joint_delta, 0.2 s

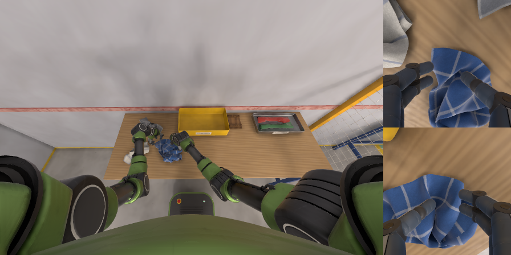R joints -37 14 68 9 -45 166, 496 108 68, -1 -1 -100, -68 -73 2, 33, tips 0 -25 145, 12 25 147, -12 24 146. L joints 14 10 74 38 -72 103, 545 272 68, -1 1 -100, 57 -82 -2, 39, tips 0 29 146, 12 -28 147, -12 -28 147. Torso joints 837. Base. Head 0 58. Camera 103 1 978, 53 0 -85, 0 -100 0

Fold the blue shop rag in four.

R494511452487539522494t500505499i500495499m500497500 L496509458506534490499t500500500i500500500m500500500 B500500500
